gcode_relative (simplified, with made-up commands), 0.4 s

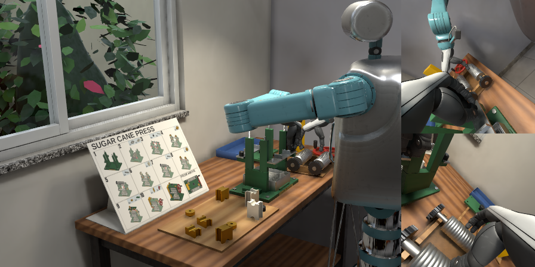R 373 -276 93, -1 0 -100, 100 8 -1, 66, tips 15 6 124, 21 87 125, 4 88 125. L 363 -71 150, 5 0 -100, 0 100 0, 9, tips 15 -35 124, 21 -59 125, 5 -59 124. Base. Camera -343 1433 647, 58 -77 -26, -80 -60 -2

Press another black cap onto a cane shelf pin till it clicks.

T1 G91 G1 X0.0 Y0.0 Z0.0 A0.0 B0.0 C0.0 S66.3
T2 G91 G1 X0.0 Y0.0 Z0.0 A0.0 B0.0 C0.0 S10.5
T2 M100 (thumb) -2.5 17.0 5.3
T2 M100 (index) 0.9 -11.0 3.5
T2 M100 (middle) -0.4 -5.2 1.9
